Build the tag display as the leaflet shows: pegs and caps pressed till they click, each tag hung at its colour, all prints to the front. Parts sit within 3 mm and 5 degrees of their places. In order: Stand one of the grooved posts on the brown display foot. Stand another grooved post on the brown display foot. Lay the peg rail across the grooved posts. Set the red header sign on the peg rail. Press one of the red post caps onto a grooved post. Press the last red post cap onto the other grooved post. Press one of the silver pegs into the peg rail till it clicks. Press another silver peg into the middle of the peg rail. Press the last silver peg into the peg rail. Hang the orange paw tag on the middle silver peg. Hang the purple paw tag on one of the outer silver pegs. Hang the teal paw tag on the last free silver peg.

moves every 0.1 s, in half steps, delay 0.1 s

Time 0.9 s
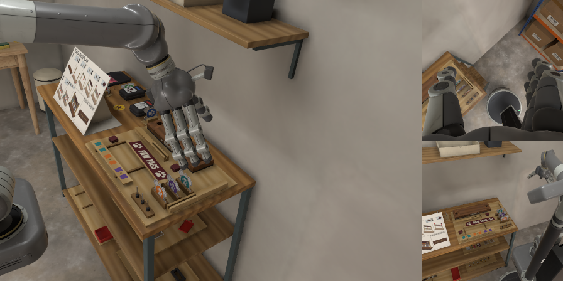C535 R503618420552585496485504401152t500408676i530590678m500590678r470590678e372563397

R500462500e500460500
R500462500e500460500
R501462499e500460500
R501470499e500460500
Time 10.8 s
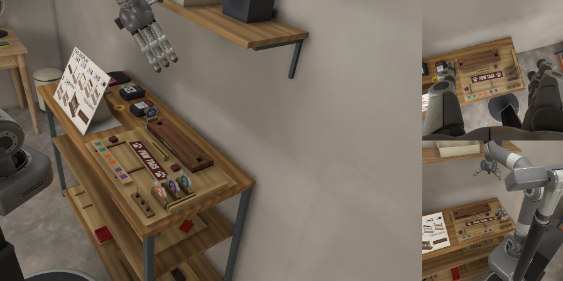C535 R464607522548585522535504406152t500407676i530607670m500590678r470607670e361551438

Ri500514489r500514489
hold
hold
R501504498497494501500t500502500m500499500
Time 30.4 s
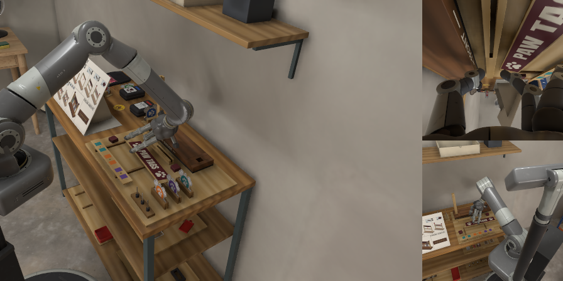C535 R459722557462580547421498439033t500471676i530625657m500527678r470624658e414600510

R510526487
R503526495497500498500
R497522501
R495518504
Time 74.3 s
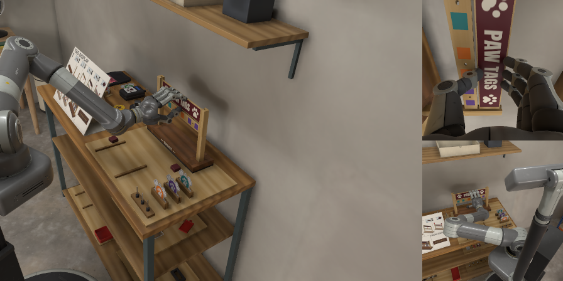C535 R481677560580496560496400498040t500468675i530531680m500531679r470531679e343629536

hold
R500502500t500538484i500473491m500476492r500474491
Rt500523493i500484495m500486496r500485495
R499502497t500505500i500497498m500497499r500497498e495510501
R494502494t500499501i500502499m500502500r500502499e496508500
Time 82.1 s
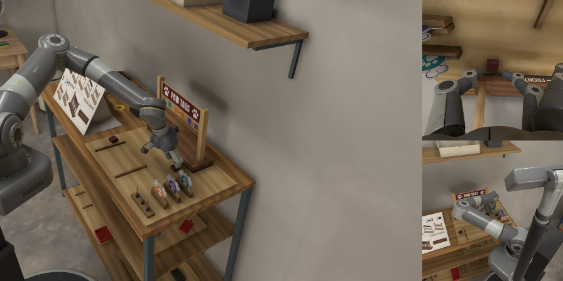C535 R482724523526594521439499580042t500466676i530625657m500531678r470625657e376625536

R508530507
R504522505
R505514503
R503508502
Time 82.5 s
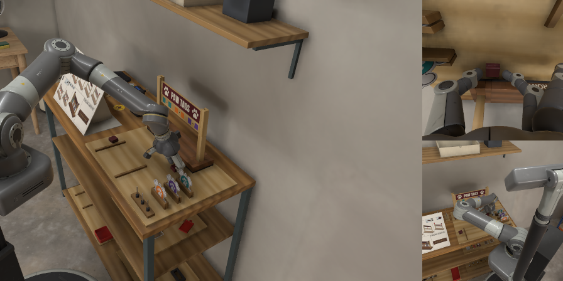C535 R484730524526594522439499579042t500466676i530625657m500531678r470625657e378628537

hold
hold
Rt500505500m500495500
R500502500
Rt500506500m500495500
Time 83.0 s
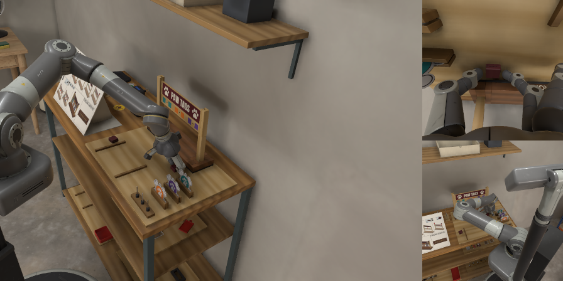C535 R484730524527594521439499580039t500467676i530625657m500529678r470625657e378628537

R499502502500500500500t500506500m500495500
Rt500506499m500495500
Rt500506499m500495500
Rm500495498
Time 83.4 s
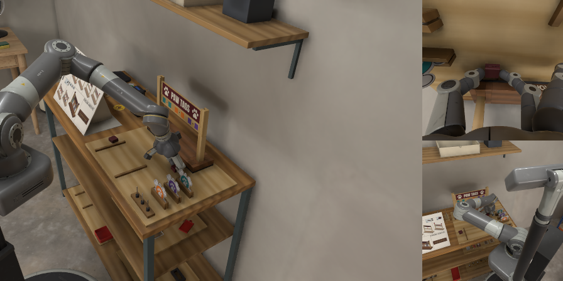C535 R484730524527594521440500580030t500471676i530625657m500524678r470625657e377629537

Rt500514496i500496503m500481493r500494505
Rt500522492i500493506m500469486r500493506
Rt500525490i500493506m500466484r500492506
R500500500t500525490i500492506m500466484r500492506
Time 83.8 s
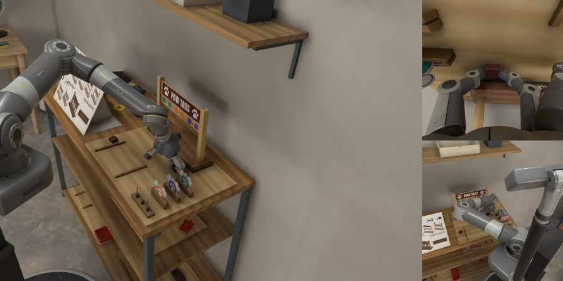C535 R484730524527594521439500580026t500473676i530620661m500522677r470619661e377629537

R500494500i500492506r500492506
R499482502t500522492i500492506m500469486r500492505
R497466501t500516495i500492505m500476491r500492505e489484498
R494448499t500511497i500492505m500484495r500492505e480476498
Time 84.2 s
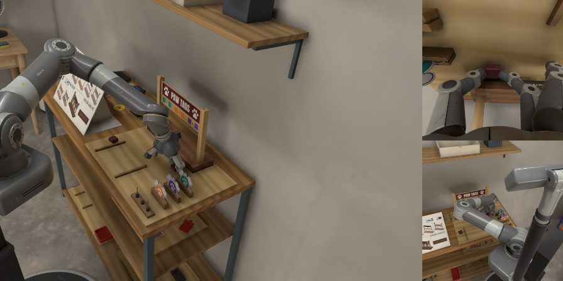C535 R484727525527594521439499579026t500474676i530611668m500522677r470609668e376627536

R489430496i500493504r500492505
R485416491500498500500i500493504r500492504
R483404485t500513496m500481493r500492504e469444486
R487398483499498497500t500515495i500496502m500478491r500493503e468448483
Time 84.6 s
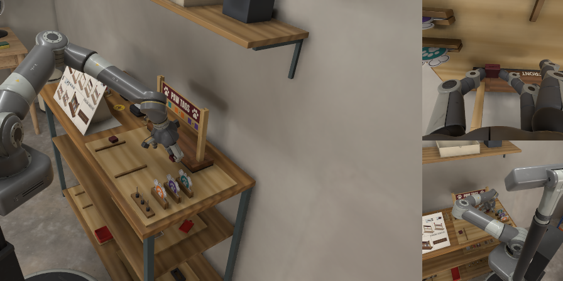C535 R481711523527594522439499579027t500473676i530601674m500523678r470600674e370616534

R495394485498498496500t500517494i500497501m500474490r500496502e474450482
R507392492498498496500t500520493m500471488e481454481
R521392501497500493500t500522491i500497501m500468485e487460483
R534396509499500490500t500524490i500497501m500465483e495470485
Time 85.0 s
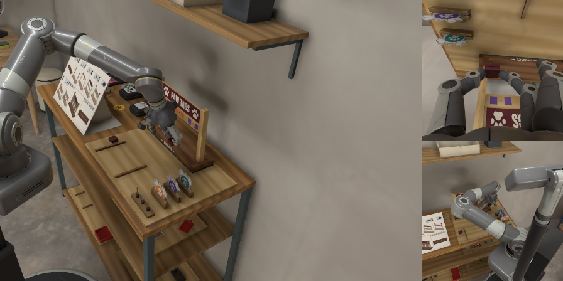C535 R481688521530593521438502578026t500474676i530597675m500523678r470595676e365606530

R544400517499500490500e504478489
R554410526498502487500
R565420535498502487500t500518494i500498501m500472488r500498501
R565438539498502487500m500471487r500499500
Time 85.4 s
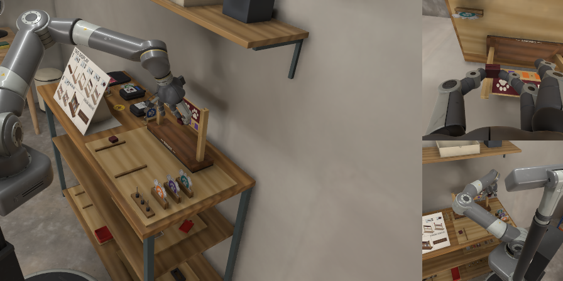C535 R491666525538590520439509579025t500474675i530595676m500523678r470595676e369602528

R563456538500502488500t500516494m500474489
R550472533501502491500t500519493m500471487
R537486524500502493500t500521492i500501500m500468485r500501500
R522496513501500494500t500524491m500465483
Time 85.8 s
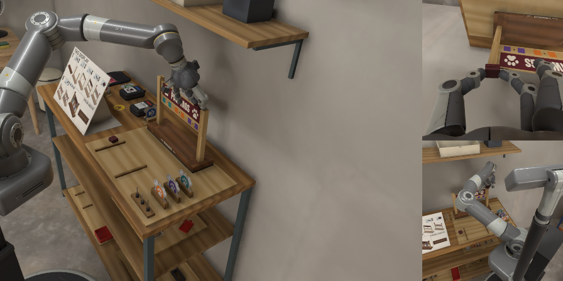C535 R504658533544588518441513580026t500474676i530593677m500523678r470594676e375603528

R508500507t500519494i500499500m500472488r500499501
Rt500513496i500497501m500480492r500496501
Rt500510497m500483494r500498501
Ri500501500
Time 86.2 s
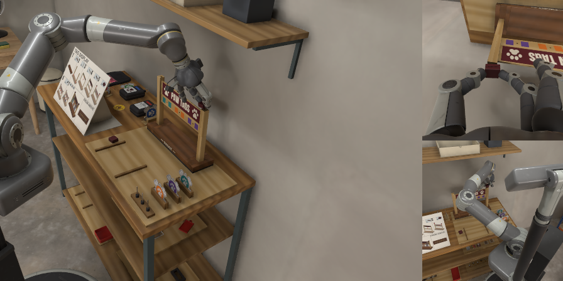C535 R506657534546587519441514580026t500474676i530592677m500523678r470592677e376604528

R500502500r500502499
R498506499e501508505
R497508501
R497512501499500502500
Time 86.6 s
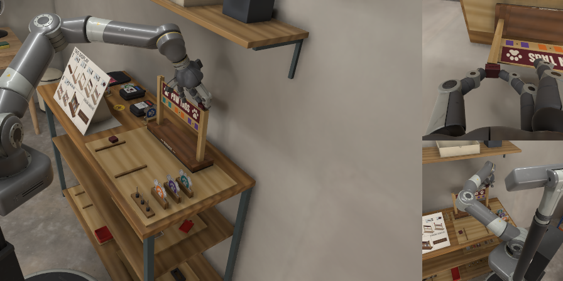C535 R506658534546587519441514580026t500474676i530594677m500523678r470593677e375605529

R500512500
R504508498
R505504499
R508500498
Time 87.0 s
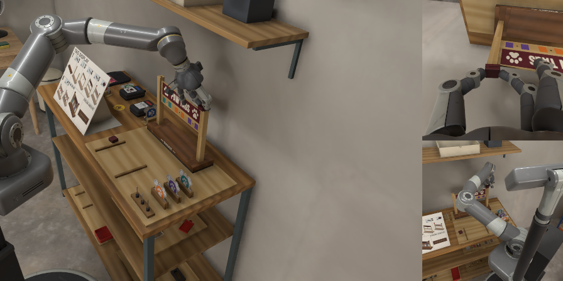C535 R506660534545587518441514580026t500474676i530594677m500523678r470593676e376606529

R510500499
R511500497501500503500
R510500499502500508500
R508502498502500515500
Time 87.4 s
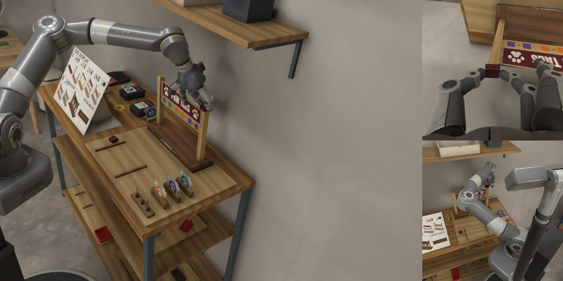C535 R508660534543588519441512580026t500474676i530594677m500523678r470593676e380604528

R508502498502500520500
R508502498504500521500
R505502499503500518500
R501502498502500513500
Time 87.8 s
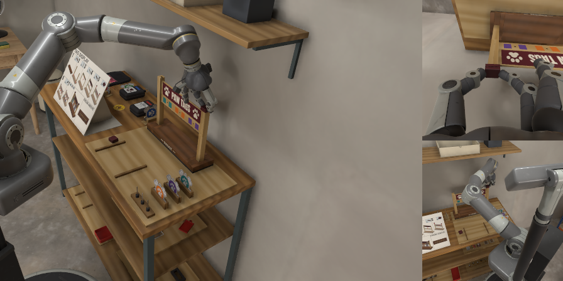C535 R509661533529593521440501580026t500474676i530594677m500523678r470593676e390600523

R497504501500500507500i500501499r500501500
R496504502
R496504500
R496506500
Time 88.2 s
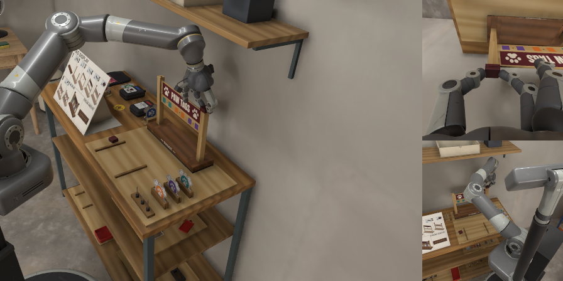C535 R509662533526594521440499580026t500474676i530594676m500523678r470595676e392600522

R497508501
R497508501
R497508501t500513496m500479492
Rt500516494m500476490
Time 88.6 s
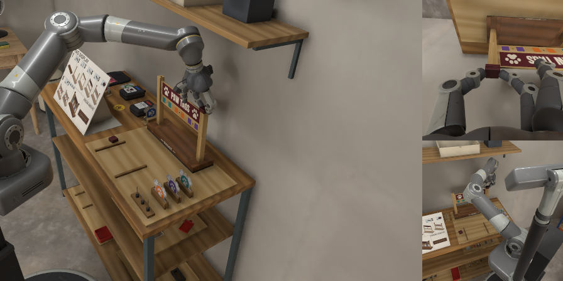C535 R508663533527594521440499580026t500474676i530595676m500523678r470595676e391600522

Rt500518493m500472488
Rt500520492m500469486
Rt500522491m500466484
Rt500511497m500482494
R502504501t500499500m500500501
R500498500t500498500m500501500
R498490499t500497500m500502500
R497476498t500497500m500503500
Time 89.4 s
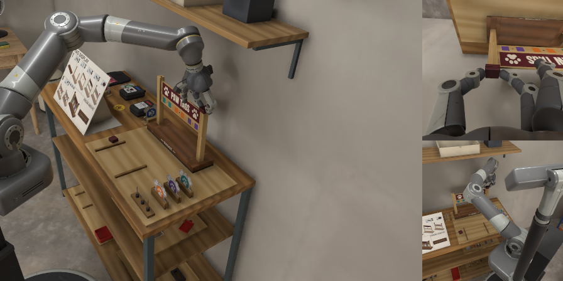C535 R508662533526594521440499580030t500472676i530595676m500525678r470595676e391599522

R493460496t500493500i500509496m500507500r500509496
R491454495t500495500i500517491r500519490e495482490
R497440493i500517490r500519489e495480490
R498498499500500500500i500516489m500502500r500515490
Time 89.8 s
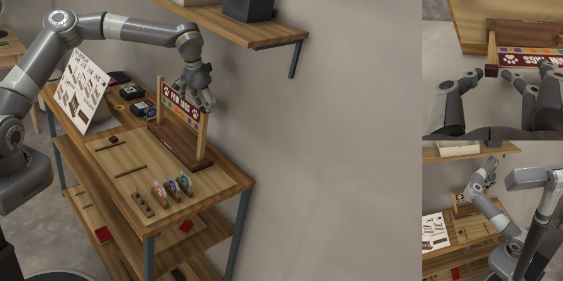C535 R506660533525595520440499580042t500466676i530606670m500531678r470608670e390598521

R498498499i500514489r500511492
Ri500511492r500509492
Ri500507495r500506495
Rr500505496
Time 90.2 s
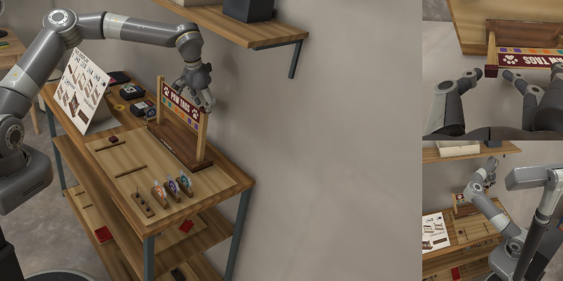C535 R506660533525595520440499580043t500466676i530623658m500532678r470620661e390597521

R497498498501500498500t500501500
R490498494503500495500
R479498488507500492500i500501499
R467498480510500487500
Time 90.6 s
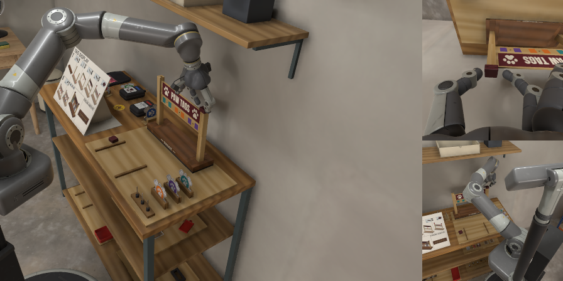C535 R505660532527594522440499580043t500466676i530623658m500532678r470624657e386597522

R453500477512500484500
R438506479510496483500i500502498
R428518487507490485500e416500508
R422532502500480493500e426506507
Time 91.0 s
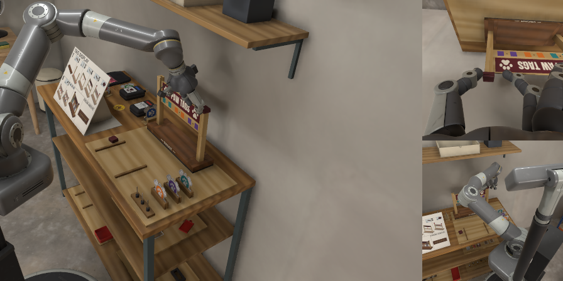C535 R494661528537588530438499578043t500466676i530623659m500532678r470625657e368595524

R417544518493466500500e444506504
R413554532487452506500i500503497
R413560539483442509500
R414560542482434510500
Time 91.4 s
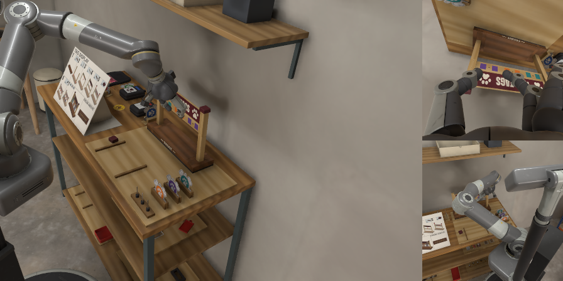C535 R475671532528590535418503557043t500466676i530623659m500532678r470625657e358596524

R416562543487430511500e495506504
R418564544491428511500e500510507
R417564545494428510500e505510508
R417564545498430511500e506512509
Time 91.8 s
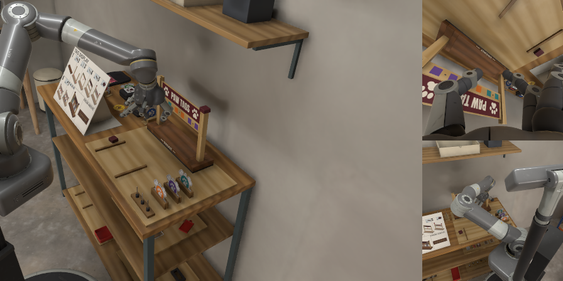C535 R455685542503594534400501507043t500466676i530622659m500532678r470625657e357598525

R418564544503430511500e510516511
R422566544507432511500e514520511
R422568544509436512500e512526514
R421568546510442511500
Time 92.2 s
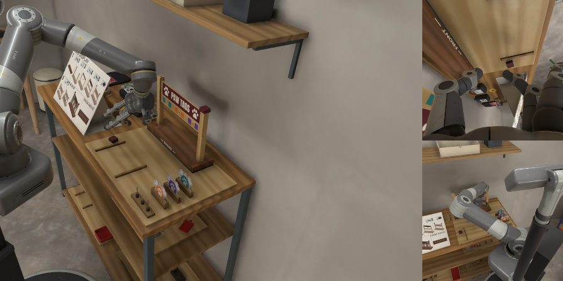C535 R437700552478593531411494455043t500466676i530622659m500532678r470625657e359603528

R425568543511450509500
R433562537510464506500
R448550527509478505500
R464534520505490503500
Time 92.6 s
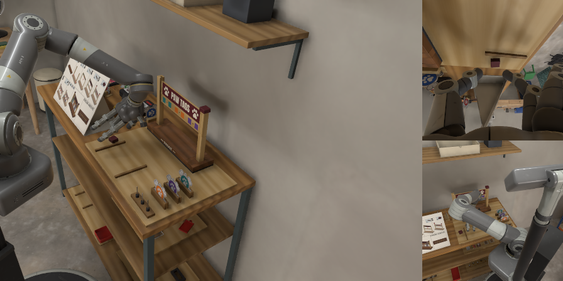C535 R421714561463589527431494428043t500466676i530622659m500532678r470625657e358609531

R481520512502496501500
R492510505
Re495508504
hold
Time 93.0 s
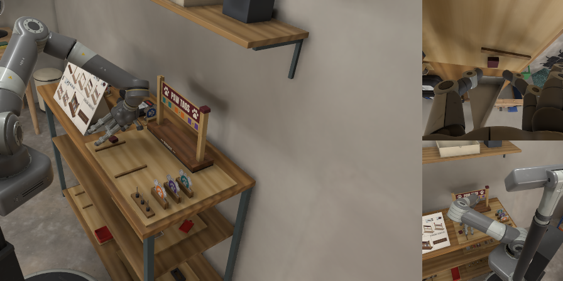C535 R417718563462588527434494425043t500466676i530622659m500532678r470625657e357611532

hold
R497504501
R493512503
R490522505
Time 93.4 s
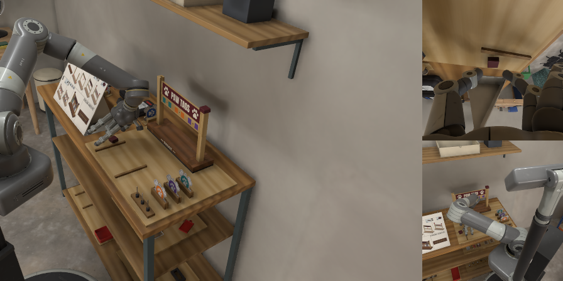C535 R417719563462588527434494425043t500466676i530622659m500532678r470625657e357612532

R486530508
R483534509499502502500
R485534510
R488528509
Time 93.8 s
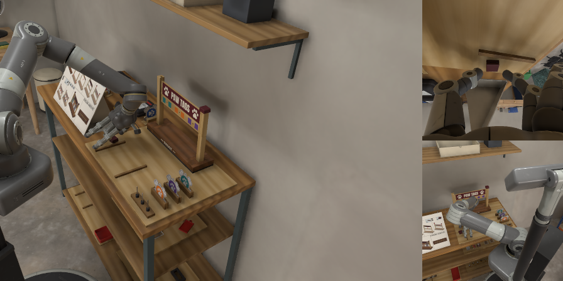C535 R413726565461588527433493426043t500466676i530622659m500532678r470625657e356615534

R491520506
R493512503
R497508501
hold
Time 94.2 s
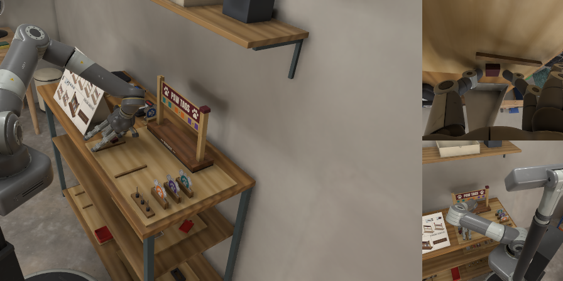C535 R412730566461588527433494426042t500467676i530622659m500532678r470625657e355617534

R497504501500500500500
Rt500499500
hold
Rt500504500i500502498m500496500
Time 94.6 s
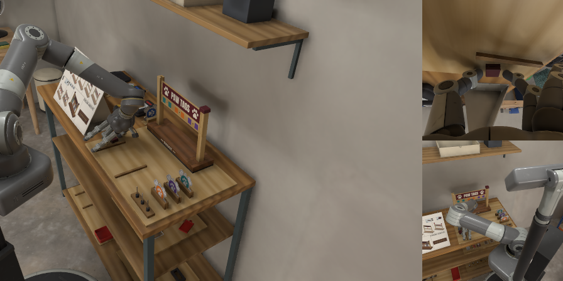C535 R412730566462588528433494426042t500467676i530622659m500532678r470625657e355617534

Rm500495500
R498502499m500495500
Rt500505500i500503497m500495500
Rt500505500m500495500
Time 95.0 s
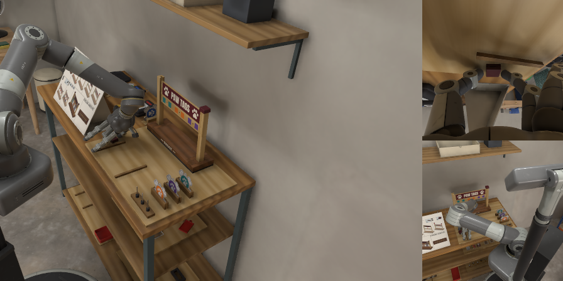C535 R412730567462588528433495426036t500468676i530621660m500527678r470625657e355617534

Rt500505500m500495500
Rt500506500m500495500
Rm500498500
Rt500506498i500503497m500492497r500499501
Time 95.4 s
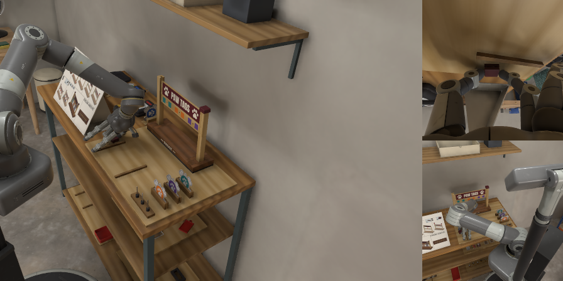C535 R412730567462588528433495426029t500471677i530621660m500523679r470625657e355617534

Rt500514495i500500499m500479492r500496504
Rt500523491i500496503m500467485r500493506
Rt500524490i500494505m500466483r500491507
R498502499t500525490i500495504m500465483r500491507
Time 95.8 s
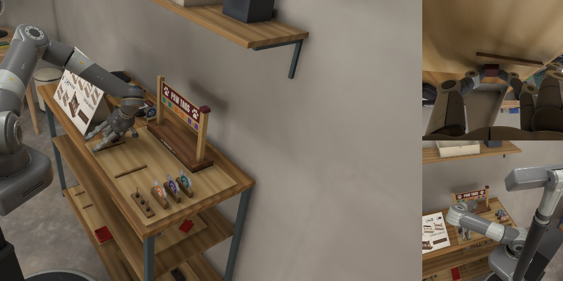C535 R412730567462588528433494426025t500472676i530614666m500521678r470616664e355617534

R498498499i500496503r500494504
R498490499t500524491r500497502
R498476499t500521492i500497502m500468485e491490495
R498458499500502500500t500516495i500496502m500476490r500501500
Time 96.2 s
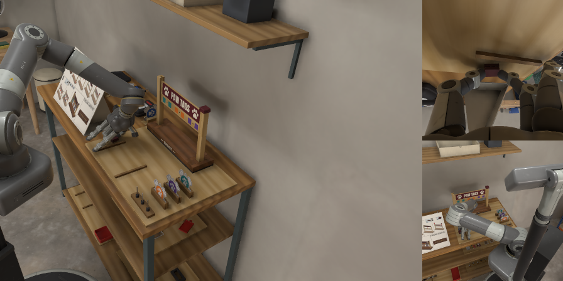C535 R411727566461588528433494426025t500473675i530610669m500521678r470606672e354616534

R498438496498508499500t500511497i500497502m500484494r500501499
R496422495497514498500i500497502
R496408495495526497500t500512496i500496502m500481493r500499500e456438464
R498400496495538497500t500515495i500499500m500477491r500497502e445434455
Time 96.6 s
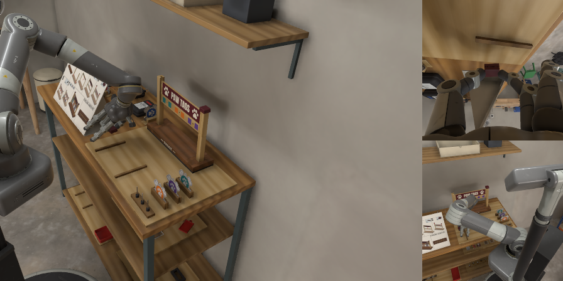C535 R411711566466589530424494435026t500472676i530605672m500522678r470606671e347604528

R503394499495548497500t500517494i500500499m500474489r500496502e444436450
R514394504496554495500t500519493i500497501m500471487r500496502e445442448
R526398511498558496500t500521492i500494503m500468485r500498501e454454453
R534402521499558497500t500523491i500493503m500464482r500497501e463468461
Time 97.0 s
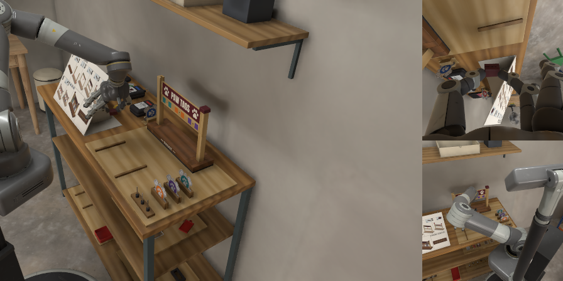C535 R414688567483591538405495470025t500473675i530601673m500521678r470601674e336592517

R545408530501560498500i500494503e475478471
R554414535505560499500t500518493i500495502m500476488r500497501e484488483
R562422540509558501500t500515495m500484493r500496501e494496494
R563432543509554501500t500494504i500529481m500511508r500526482
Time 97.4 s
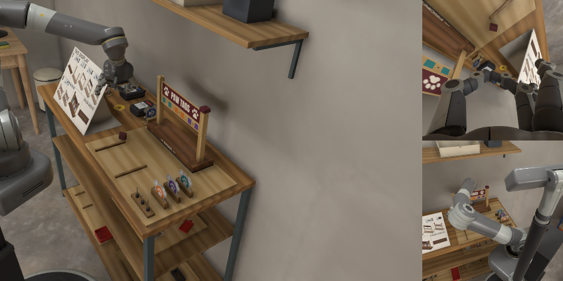C535 R426668574502589545401495515000t500485672i530595676m500502671r470597675e332588513

R542460528507534500500t500497504m500508507
R514486511t500499503m500506506
Rt500502501m500500502
Rt500504500m500497500
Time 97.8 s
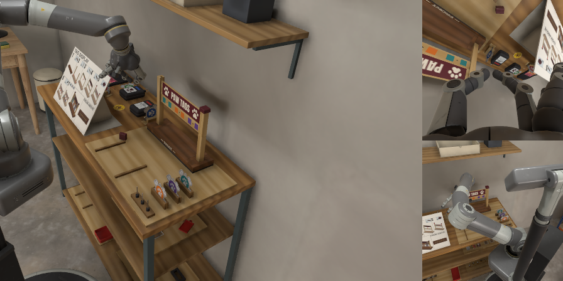C535 R431663578509588547405494529004t500483676i530624657m500509678r470624658e333589513

R500500500500500500500t500501500m500504500
R498506496t500492500m500514500
R493518489t500482500m500522500
R484538481m500519500
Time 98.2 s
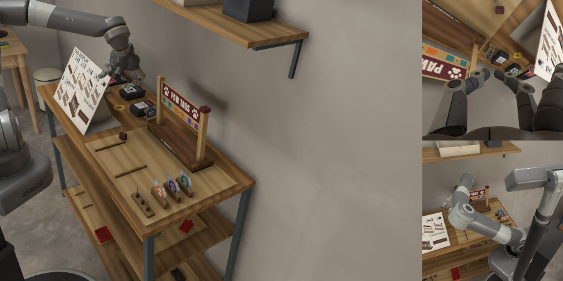C535 R431665577509588547405494529020t500477676i530625657m500520678r470624657e332589513

R477558472501498498500t500489500
R475578464504498498500e472522504
R473592460505498499500e473528510
R473602460508498498500e478530513
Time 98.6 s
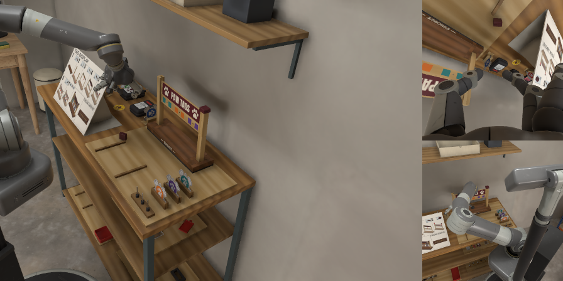C535 R425681570509587549404495528042t500467676i530625657m500532678r470624657e327593514

R476604462509500496500e486532515
R477606465512500496500e492536521
R479606469514500497500e503544530
R486598477514500497500e510548534
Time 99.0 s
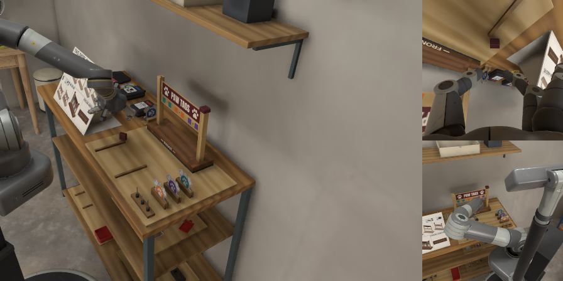C535 R420704562512582557404495527042t500467676i530625657m500532678r470624657e325602519

R489586487514500497500e514550534
R492564493511500497500
R495542497
R498522499503500499500
